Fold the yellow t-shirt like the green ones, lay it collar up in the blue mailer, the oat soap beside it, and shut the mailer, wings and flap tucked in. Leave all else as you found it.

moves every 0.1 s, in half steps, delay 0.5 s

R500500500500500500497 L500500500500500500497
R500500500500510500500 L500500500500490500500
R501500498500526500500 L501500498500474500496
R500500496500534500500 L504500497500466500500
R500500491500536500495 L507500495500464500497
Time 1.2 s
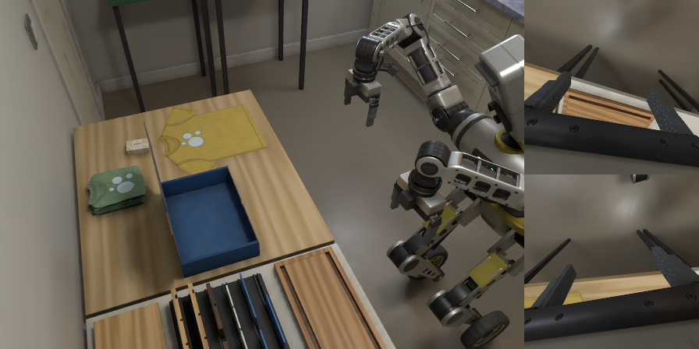C546 R566717517500600500542500409110e609678573 L582720413500600500542500409110e648678386

R501500489500538500500 L508500493500462500500
R502500487500538500497 L511498492500462500500
R500502487500536500500 L512498490500464500500e516488499
R499502484500536500497 L513498488500464500495e519488498
R501500480500538500500 L515498488500462500500e518490496
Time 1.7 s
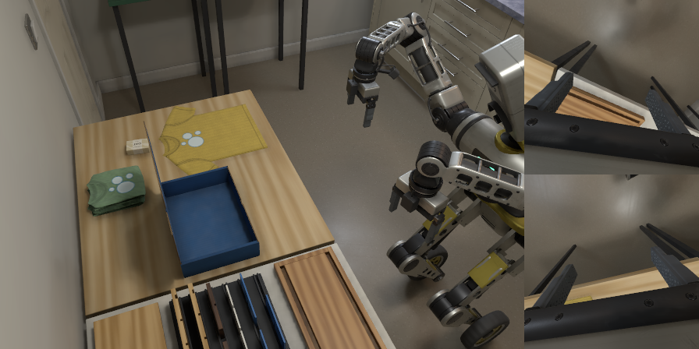C546 R567717515500600500517500401102e610676571 L584720412500600500565500424102e650677386

R501500480500538500500e496492489 L516500486500462500497e519492494
R501502480500536500500e490500493 L516500486500464500500e519492494
R501502480500536500495e486504493 L516498486500464500497e521492495
R503500477500536500500e489500490 L517498484500464500500
R503502477500536500497e493496487 L518498487500464500500
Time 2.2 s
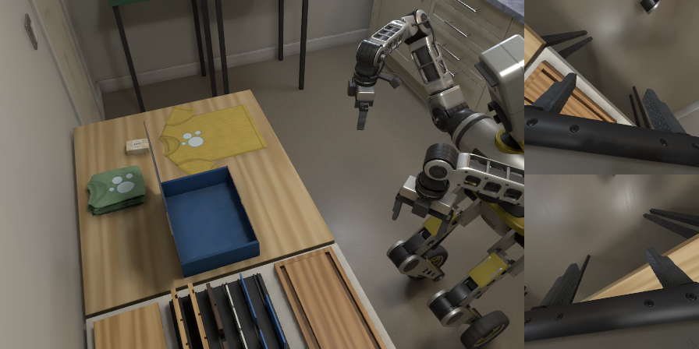C546 R567717512500600500484500401096e612671567 L587720410500600500586500449097e654674385

R502502479500538500500e488500489 L518498487500464500500
R500502478500538500500e484502492 L518498487500464500495
R500502478498536499500e484502492 L516500486500462500500
R502502479499536502495e487502491 L516500486500462500497e514504485
R502502479499538502500e487504491 L517498488500464500500e512510481
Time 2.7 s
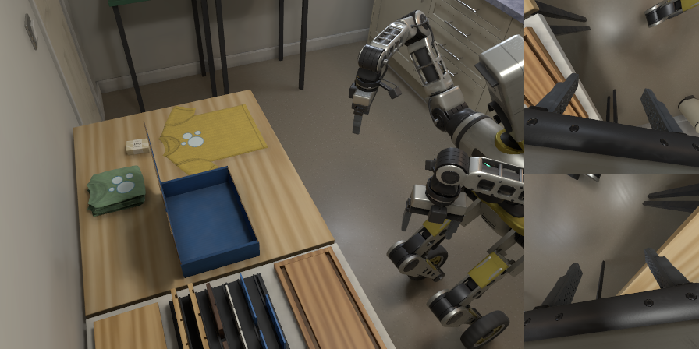C546 R567717506500600500451500413088e609671564 L591720406500600500598500481091e660672383

R501502480500538500497e488504489 L516500490501464498500e513502491
R500500482500536500500e493498487 L513498491500464500500e514496498
R501500485500536500497e491500491 L511500492500464500494e512504490
R501500485500536500500e491502491 L511500492500464500500e509508487
R500502487500536500497e493500492 L510500494500464500497e510502494
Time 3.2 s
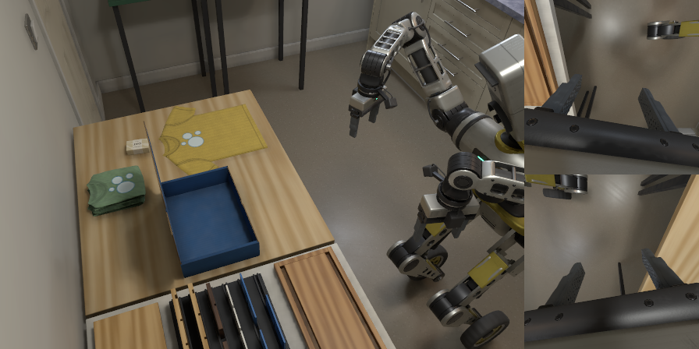C546 R568718499500600500421500438080e605672561 L597719402500600500598500520083e665671380

R500502487500536500500e490502493 L511500496500464500500e511500496
R501502485500536500496e488504494 L511500496500464500497e507504490
R501502485500536500500e493500492 L510500494500464500500e509504491
R501500485500536500497e496498491 L512500495500464500497
R501502485498536499500e491502491 L513500497500464500500e511500496
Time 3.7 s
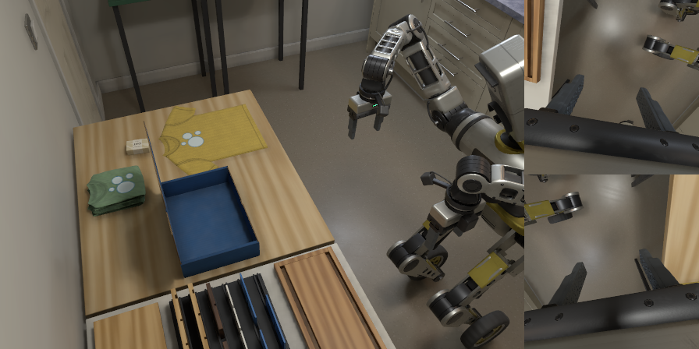C546 R568718495500600500406500466074e602672558 L599719400500600500587500550074e668672379

R500502487498536499497e488506492 L511500496500464500497e507508490
R500500487500536500500e493502492 L510500494500464500500e507506490
R501502485500536500497e495498488 L511500496500464500496
R501502485500536500500e492500489 L511500496500464500500
R500502487500536500497e488506492 L511500496501464498497e505506489
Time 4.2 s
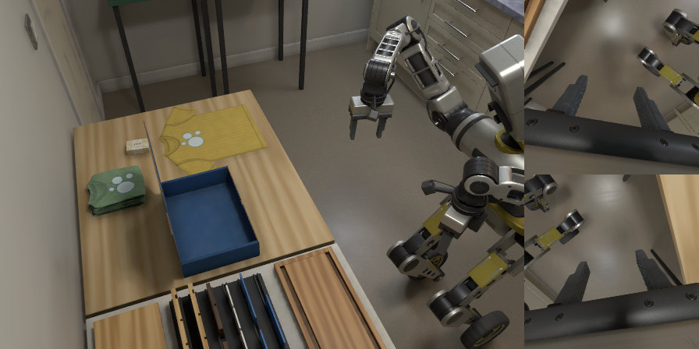C546 R568719491500600500400500500067e600672555 L603719399500600500564500577068e671672377

R500500487500536500500e491502491 L509500496500464500500e504510488
R502500487500536500497e496500491 L508500497500464500497
R501502489500536500500e492504494 L508500497500464500500
R500502491500536500496e489508495 L507500499500464500497e505506491
R500500491500536500500e494504495 L507500499500464500500
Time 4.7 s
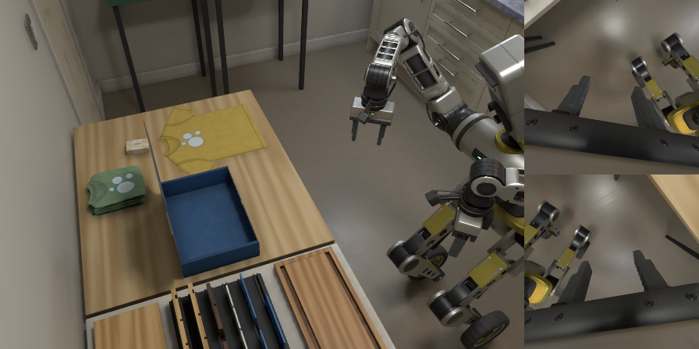C546 R568719487500600500406500534058e597673553 L606719398500600500534500594058e673673375

R500500491500536500497e501496494 L506500496500464500497
R501500494500536500500e501496494 L505498498500464500500e504500497
R501500494500536500497e495502497 L504500500500464500497e500508491
R500502496500536500500 L503502499500464500500
R499502497500536500500e501498498 L503500499500464500500
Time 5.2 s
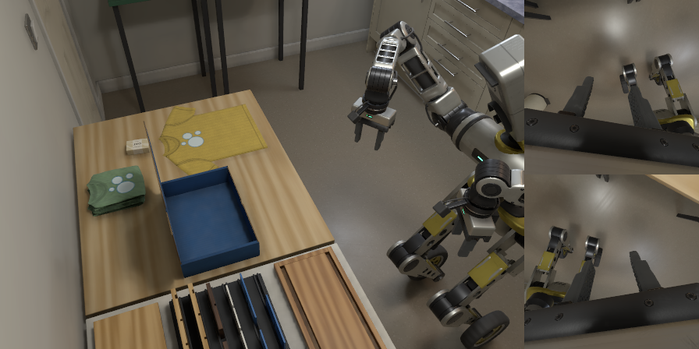C546 R569719484500600500423500564051e595673551 L608719397500600500500500600052e675674374

R501500498500526500500 L502500501500474500500
R500500500500512500500 L500500500
L498500499500498500500
hold
L500500500
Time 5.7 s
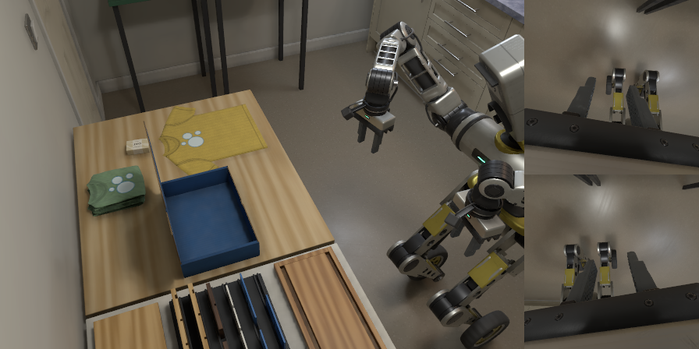C546 R569719483500600500450500587045e595673549 L609719397500600500466500594046e676674373

hold
R498498504499502502500
R496496507499504502500
R494492512501506503500
R493490519501510503500
R492488525498512504500
R489486530497514505500e520494522
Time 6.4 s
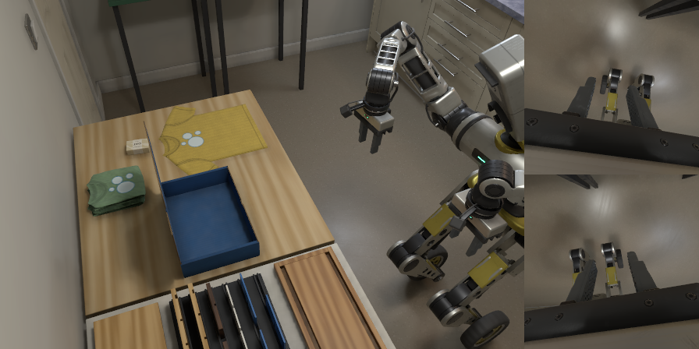C546 R569719483500600500455500589045e596673550 L609719397500600500461500592046e677674373

R489484535497518505500e527492522
R490482538497520505500e525496526
R489480544497522505500e525500531
R490480551496524507500e529500535
R491480554495526506500e533502537
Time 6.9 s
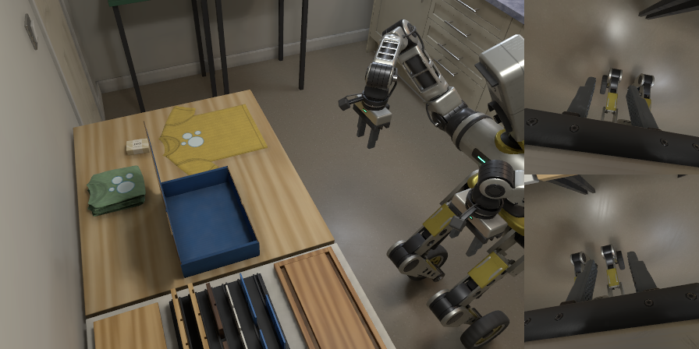C546 R566716489496600499464500593045e599672554 L609719397500600500461500592046e677674373

R493480557493528505500e534506540
R494480560493530505500e535510542
R497482563491532504500e536512543
R499486564489532504500e538518544
R501490565487532503500e537522546
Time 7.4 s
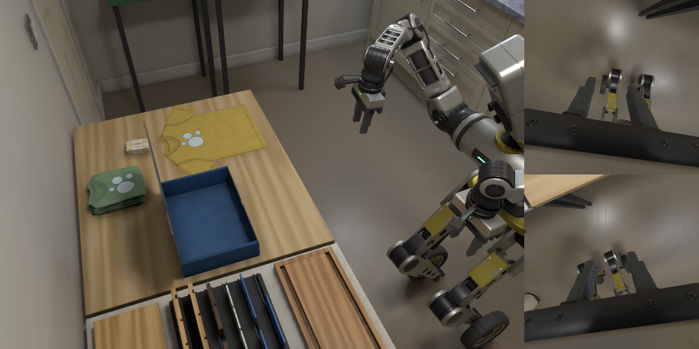C546 R564711500491600497483502599045e607672563 L609719397500600500461500592046e677674373

R503494564486532502500e536528545
R504498563484530501500e534532544
R506504559483530498500e532538543
R508508555481530497500e528542541
R510512552482528495500e525546539
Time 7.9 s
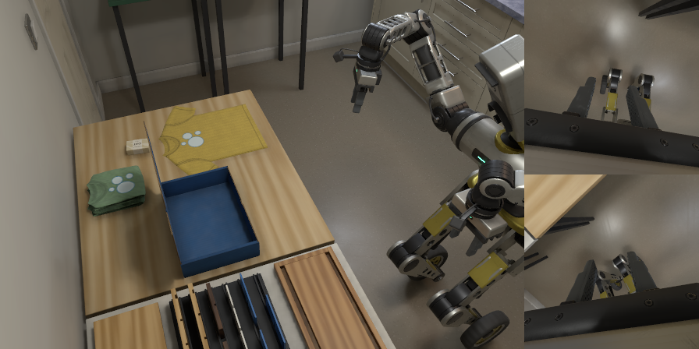C546 R563707517485598490512511599045e616676575 L609719397500600500461500592046e677674373

R509518545481526493500e519550537
R509522536479524492500e515554532
R506524528479522492500e510556530
R506526519480520490500e503556524
R504528509480516490500e496558521
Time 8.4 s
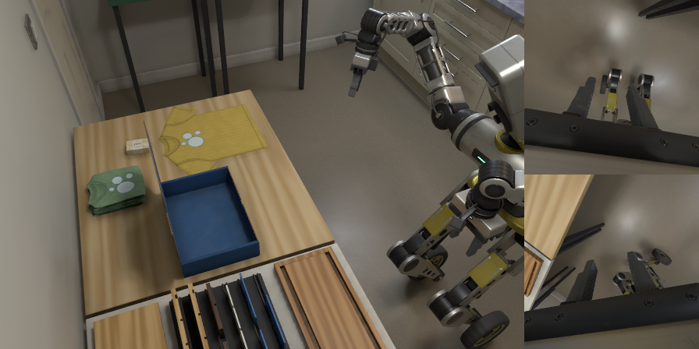C546 R564708535482596477543529586045e625688588 L609719397500600500461500592046e677674373

R504528500481514488500e492556516
R502526492483510489500e481556511
R501526485486508488500e475552505
R499524475486506488500e470548501
R500520469488504487500e468540497
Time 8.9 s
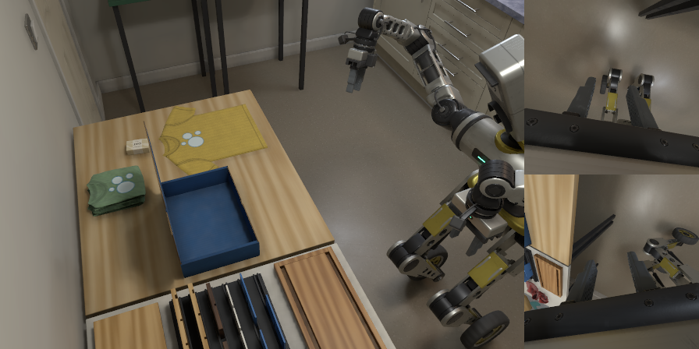C546 R566714542483592463560539570045e626704595 L609719397500600500461500592046e677674373

R499520462491502487500e459536493
R498520456493500487500e454530488
R498518450496498487500e452522485
R500518446498496486500
R500518442501496485500
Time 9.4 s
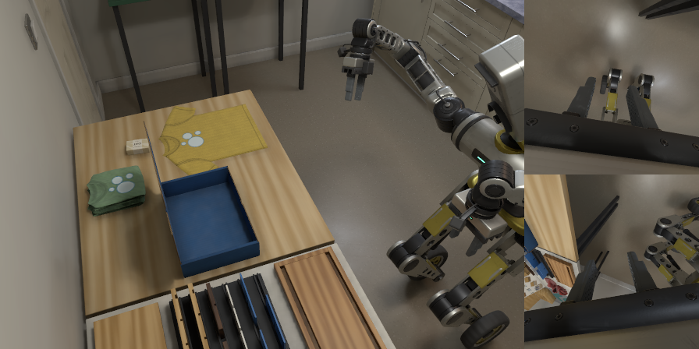C546 R566721537489586451570542558045e620717596 L609719397500600500461500592046e677674373

R502518443505498485500e453500474 Le498500499
R506516445509498487500e460490473
R508512444513498488500e461478471
R507512450513498491500e464476473
R509510460514500494500e469474473
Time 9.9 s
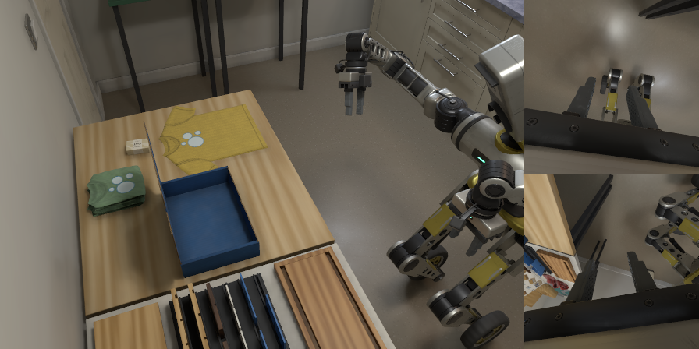C546 R566726524502585447574534557045e606723591 L609719397500600500461500592046e677674373

R508508466518502496500e472468472
R508506471520504497500e477464475
R507506477519506498500e483462476
R505506482518508500500e488462478
R505504487519508503500e492462480
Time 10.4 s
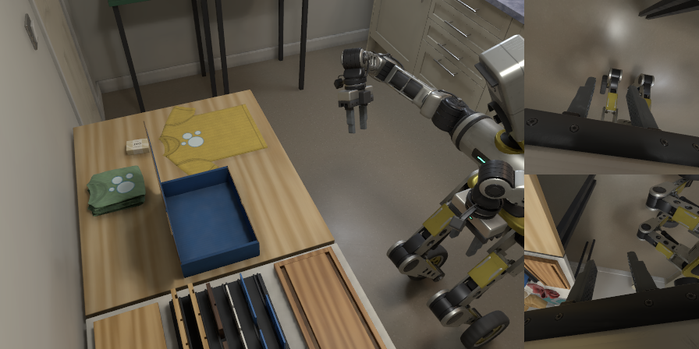C546 R568730509512590458577519562045e596718584 L609719397500600500461500592046e676674373

R503504490519508503500e496460482
R502502496519510503500e499460484
R500500500516512504500e503464486
R499500502515510505500e506464488
R498500504513510505500
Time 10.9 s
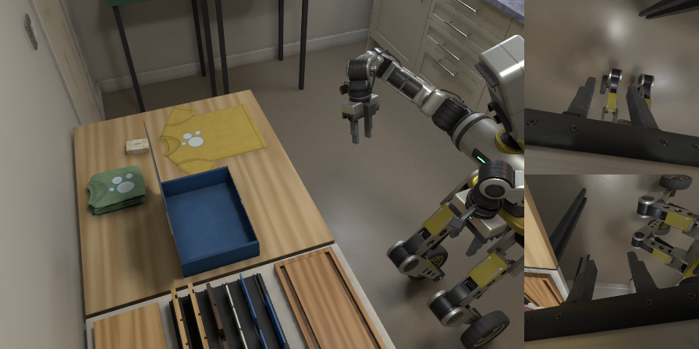C546 R570732503511596473580508560045e591707577 L609719397500600500461500592046e676674373

R499500506513510505500e507472490
R498500508512510504500
R498498508510510503500e510476494
R496498507509508505500e510476494
R497498505507506504500e507480495
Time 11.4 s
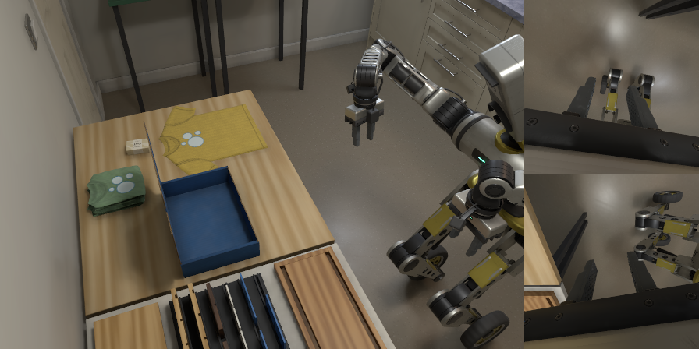C546 R570732503505599489586501552045e592698573 L609719397500600500461500592046e676674373

R500498504505506503500
R500500504504504502500
R498500504502502501500
R499500502
hold
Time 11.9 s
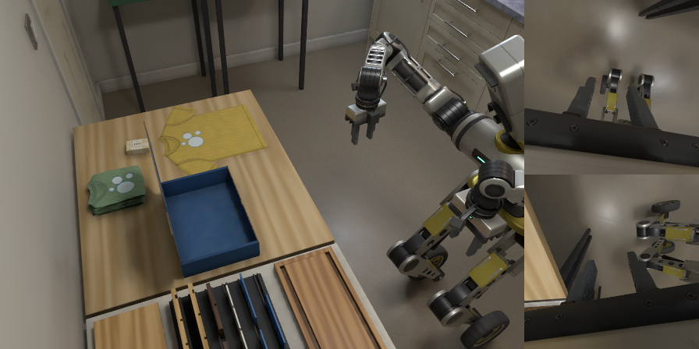C546 R569732504501600497589500545045e594691572 L609719397500600500461500592046e676674373

hold
hold
B500500497
B500500492
B500500484
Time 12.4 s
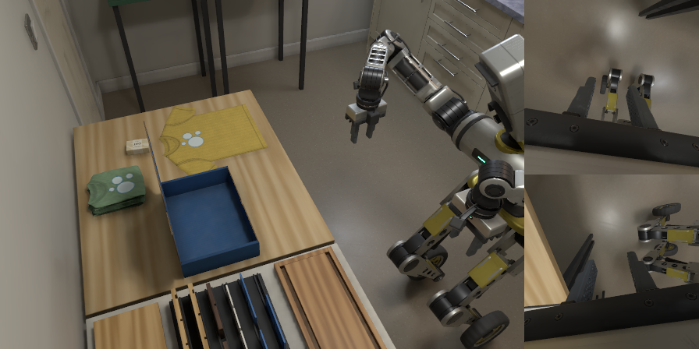C546 R569732505500600500591500542045e595691571 L609719397500600500461500592046e676674373

B500500476
L499500502 B500500468
B500500461
R501500503 B500500454
B500500448
B500500443
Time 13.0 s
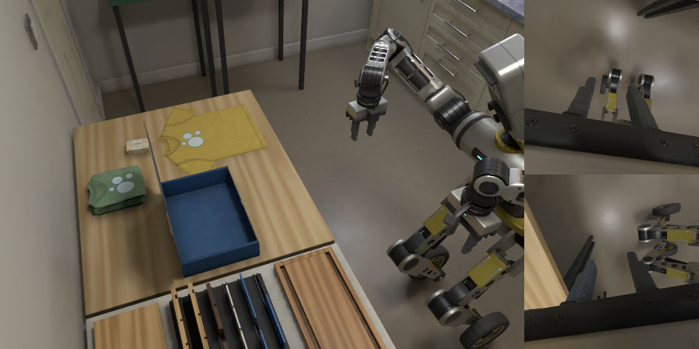C546 R571732510500600500592500538045e599691575 L605719400500600500465500594046e672674373

B500500437
B500500432
L499500502 B500500428
B500500425
B500500422
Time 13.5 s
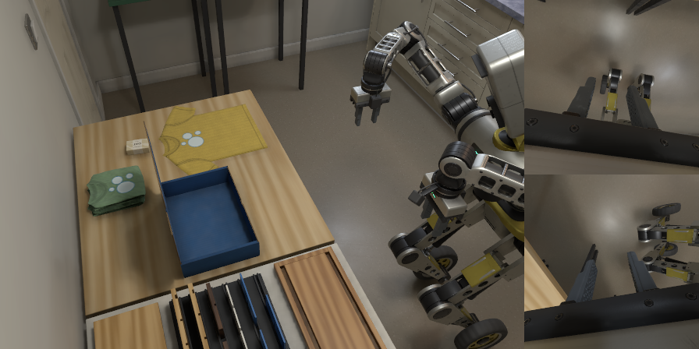C546 R579732532500600500598500518045e618691588 L590719417500600500485500599046e652674376

B500500420
B500500419
B500500418
B500500418
B500500419
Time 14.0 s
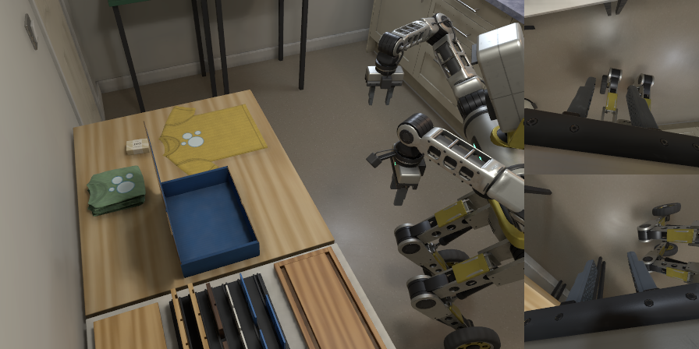C546 R595732555500600500600500493045e650691601 L576719441500600500511500599046e624674388

B500500421
B500500424
B500500427
B500500431
B500500435
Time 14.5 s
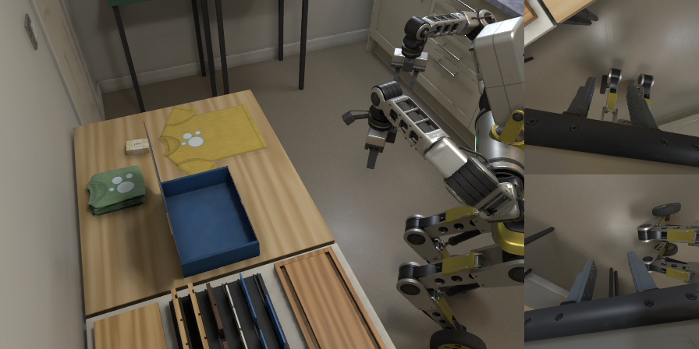C546 R625732578500600500591500459045e688691603 L569719478500600500544500590046e597674409

B500500440
B500500445
B500500452
B500500458
L498500499 B500500465
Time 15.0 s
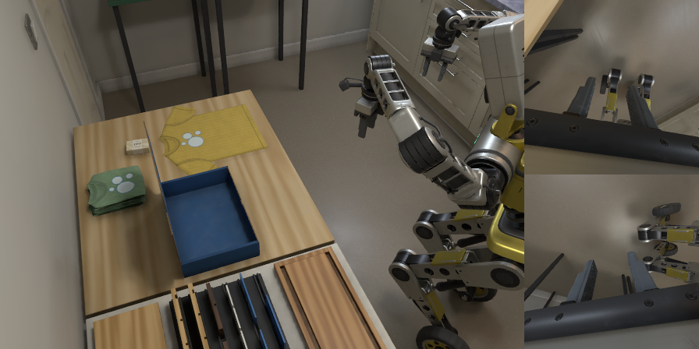C546 R651732588500600500579500438045e721691595 L571719504500600500565500576046e581674433

B500500472
R498500499 L499500497 B500500480
B500500488
R497500501
B505500500
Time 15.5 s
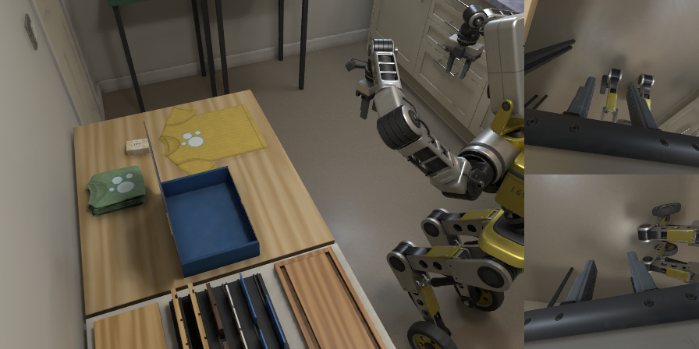C546 R671732591500600500565500424045e741691586 L578719524500600500578500563046e574674451

B513500500
R499500502 B522500500
B531500500
B539500500
B546500500
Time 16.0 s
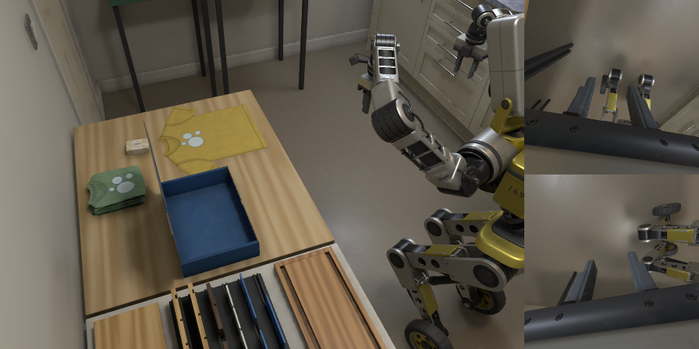C546 R674732592500600500563500422045e744691584 L579719527500600500580500560046e572674456

B552500500
B558500500
B563500500
B566500500
B567500501
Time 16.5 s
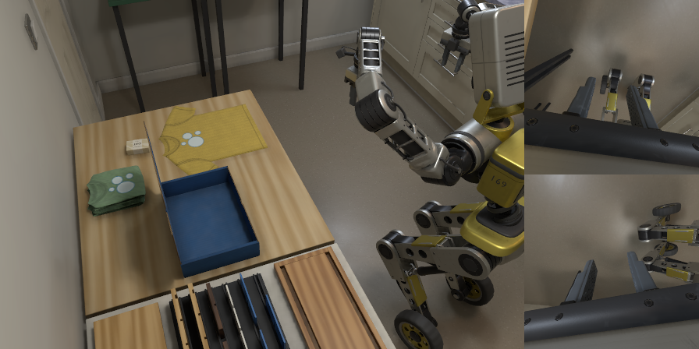C546 R662732606500600500563500422045e733691598 L567719541500600500580500560046e561674470

B568500501
B568500500
B567500500
B564500500
B559500500
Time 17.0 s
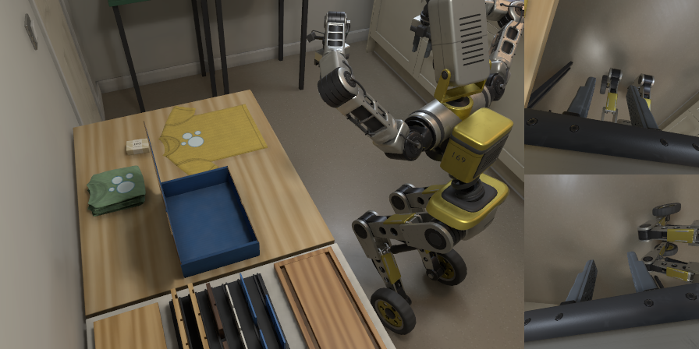C546 R640732633500600500563500423045e711691625 L545719568500600500580500560046e539674497

B554500500
B549500501
B542500501
B534500500
B525500500
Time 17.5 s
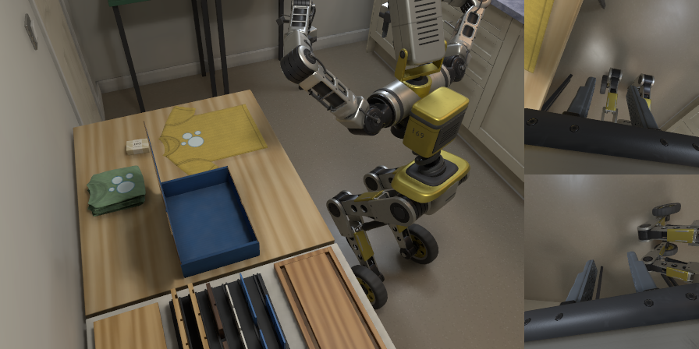C546 R615732663500600500563500423045e688691653 L520719598500600500580500560046e516674525

B517500500
B508500500
B503500502
B503500509
B506500518
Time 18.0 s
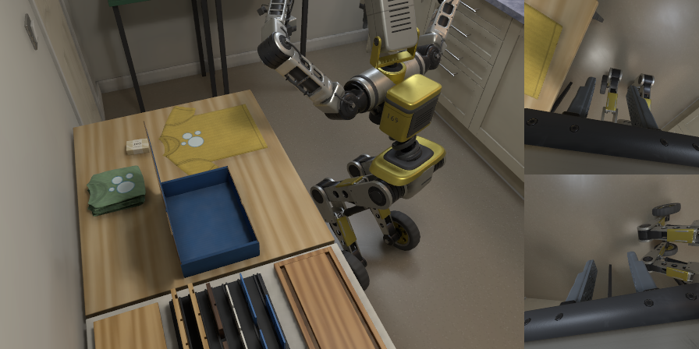C546 R603732679500600500563500423045e674691670 L508719613500600500580500561046e502674541

B510500526
R498500499 L498500499 B514501534
B517501542
B519501549
B521501555
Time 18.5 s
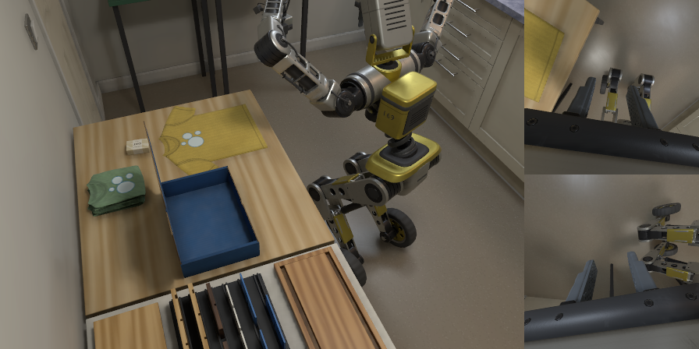C546 R597732681500600500566500425045e669691674 L504719612500600500577500564046e501674541

L501500498 B523501561
R497500501 B525501566
L498500499 B527502571
B528502575
B529502577
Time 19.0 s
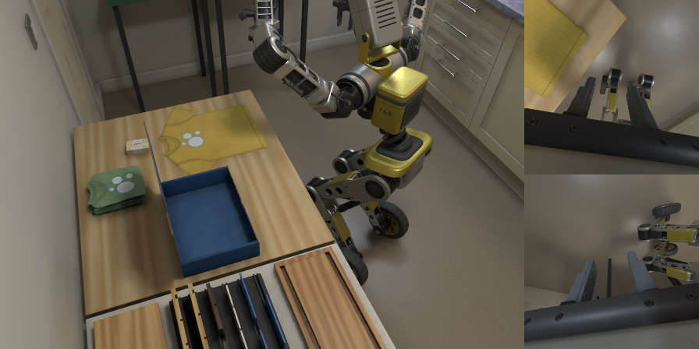C546 R573732684500600500577500437045e644691690 L492719602500600500566500575046e500674530

B530502579
B531502581
B531503581
B530503580
R501500498 B529502579
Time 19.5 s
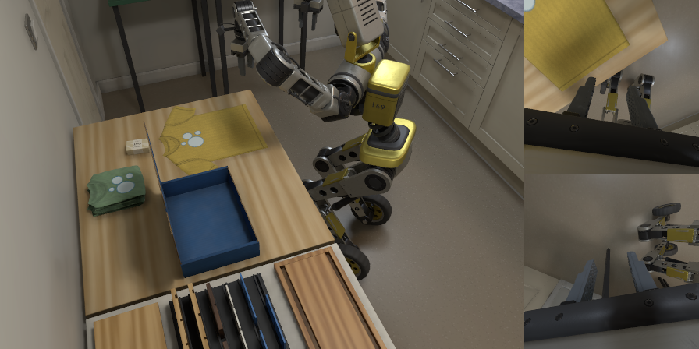C546 R527732680500600500593500463045e598691706 L475719577500600500540500591046e504674513

B529502577
B528502574
B526502570
B524501565
B523501559
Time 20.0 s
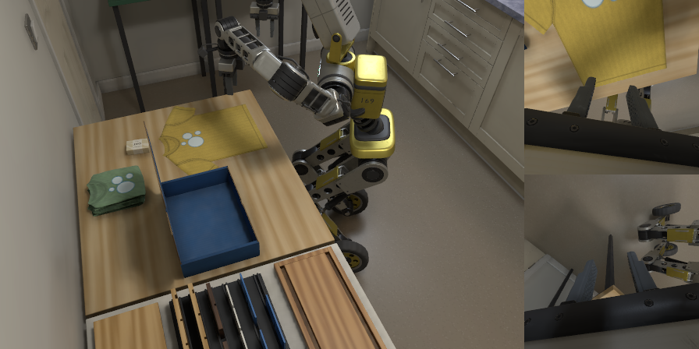C546 R488732664500600500600500490045e544691708 L467719551500600500513500599046e513674496

B521501553
B518501547
B515501540
R501500503 B512500532
L499500502 B509500524
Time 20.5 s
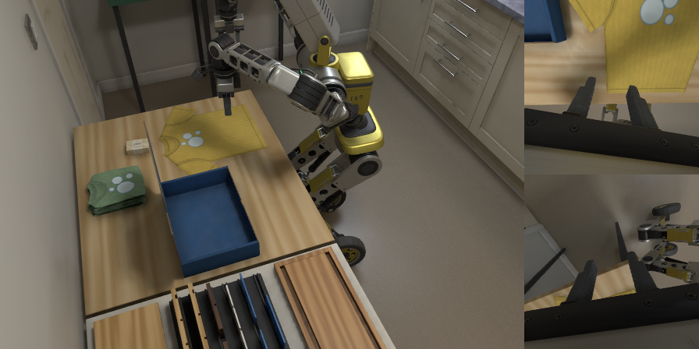C546 R457732640500600500599500516045e499691697 L466719525500600500487500599046e525674484

B506500516
R502500501 L499500502 B503500508
hold
hold
hold
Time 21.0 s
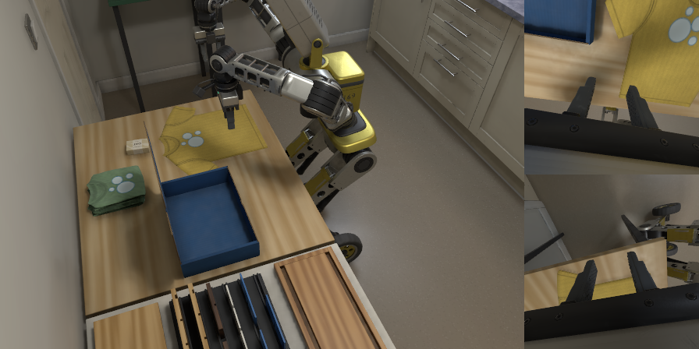C546 R443732624500600500595500530045e477691686 L468719511500600500473500596046e533674479

hold
R496502494500502500500 L495502502500484500500
R494504486500504500500 L489504504500468500500e487506498
R488506476500504500500 L481510506500462500500e479508501
R481510466500504500500 L474514507500462500500
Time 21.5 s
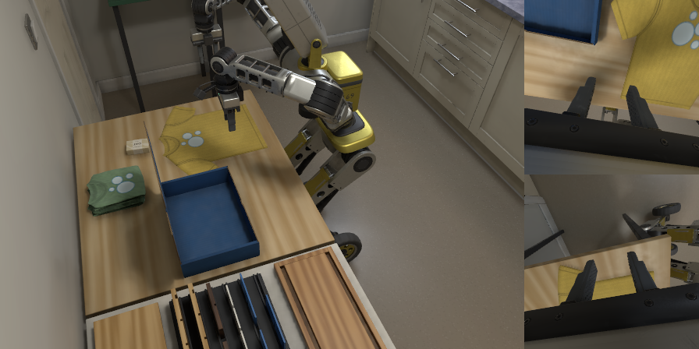C546 R442732623500600500595500531045e475691685 L469719510500600500472500596046e533674479

R475512456500504500500 L468518511500462500500
R473514448500504500500 L462520512500462500497
R470516440 L455524513500462500500
R467520436500504500500 L453526514500464500500
R465520435 L452528516500464500500
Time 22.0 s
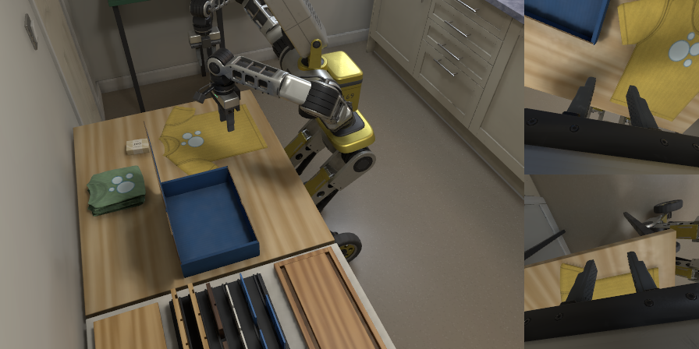C546 R439733617500600500596500529045e472689681 L465721511500600500448500585046e529674480

R465520435499504502497 L452528516500462500500e455514518
R467522436499504502500 L453530514500462500500e456518516
R466522438500504500500 L453532512499464502500
R468520443500504500500 L456530511499464502500
R472520450499504502500 L461530511502462501500
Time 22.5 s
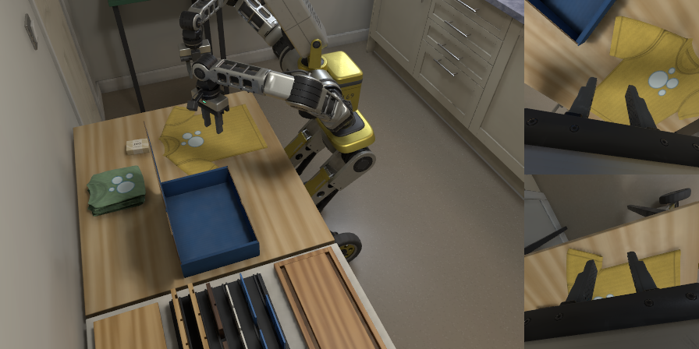C546 R431738601501600500597499525045e463685665 L452728515500600500421500561043e519674487

R472524454499504502500 L464534509502462501500e468520515
R471526456498504499500 L465536507500464500500e467530508
R471530456500504500500 L463542506500464500500e465534507
R472534454499504502500 L462546508500464500500e466530514
R472536454499504502500 L462550508499464502500
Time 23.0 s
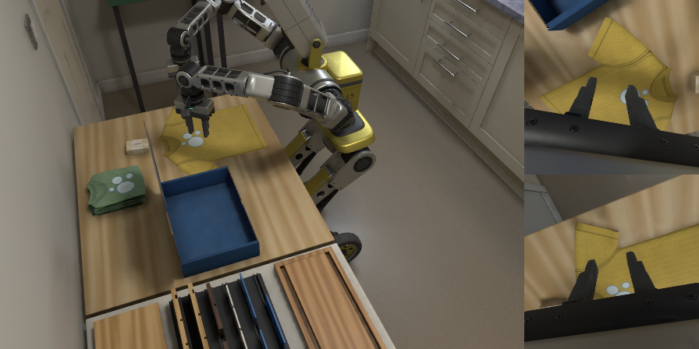C546 R422744585500600501598500522042e456685648 L440736519500600500404500529043e507678493

R471536456500506500500 L464552509499464502500
R472536459 L466550505500466500500e469538513
R474534462499504502500 L469546504500464500497e470542510
R478530469499506502500 L473542504500464500497
R482524473 L478534504500464500500
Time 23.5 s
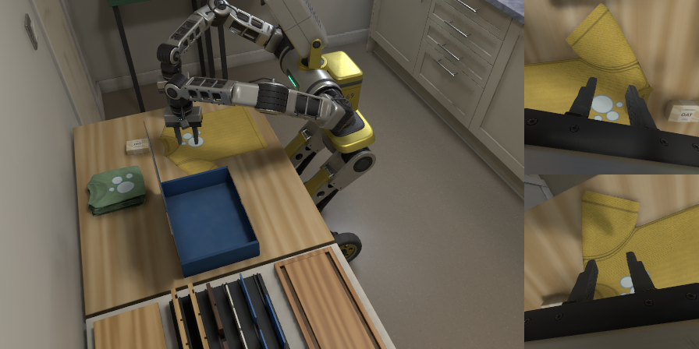C546 R414754571500600500599500517042e451691634 L429750521500600500400500491043e498686497

R488518480500504500500 L483526503499464502500
R493512487500504500500 L490516502499468502500
R496504496 L496506500500480500500
hold
R500500500
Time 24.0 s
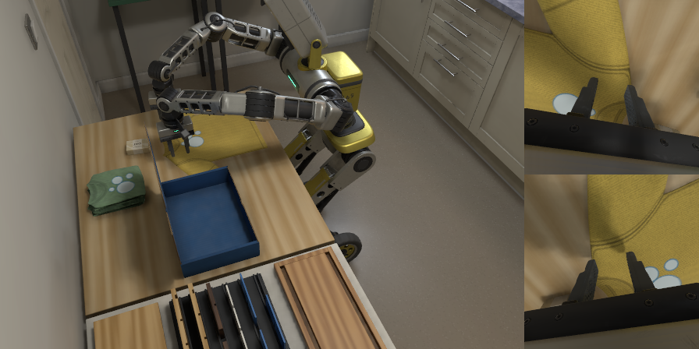C546 R408761562500600500599500513042e449699621 L422760522500600500408500460040e490695501

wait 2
R500502500 L502502501
R500506500 L502506501
R501510503 L502510501
R501512503 L501512503
R502514501 L501512503
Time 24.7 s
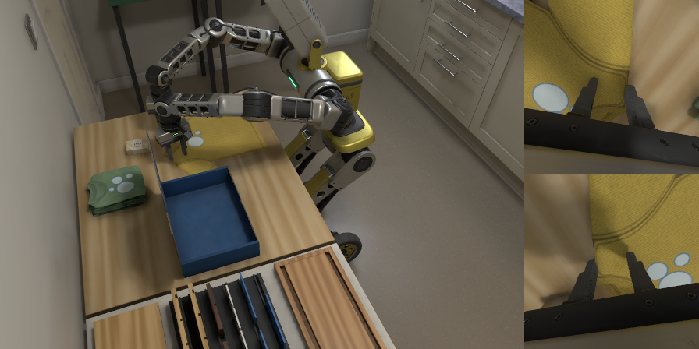C546 R407763561500600500599500511042e449700619 L420763522500600500415500447040e489696502

R502514501 L502514501
R502510501 L502510501
R502506501500500500497 L502506501
hold
L500506500
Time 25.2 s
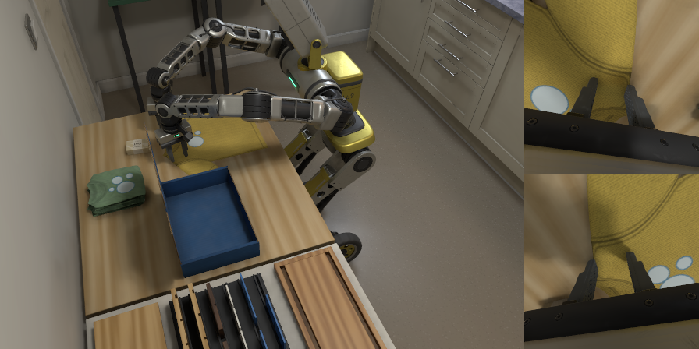C546 R407766561500600500599500512042e448701619 L421766523500600500415500447040e489697502

hold
L500506500500500500500
hold
hold
R500504500500500500496 L500506500500500500495
R500504500500500500490 L500504500500500500490
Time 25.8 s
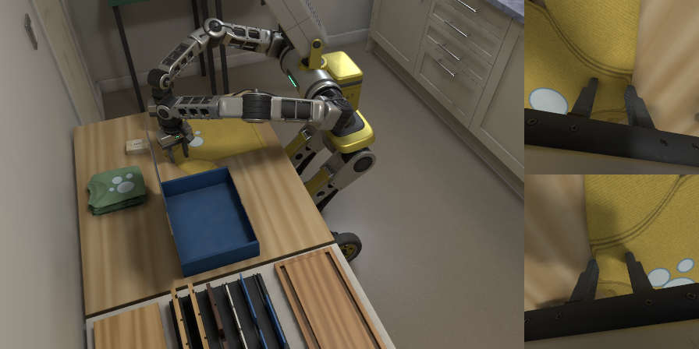C546 R407766561500600500599500511039e448702620 L421766523500600500416500446039e489697502

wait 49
R500504500500500500494 L498504499500500500493
hold
hold
hold
R497504501502500501494 L501504498500500500495
hold
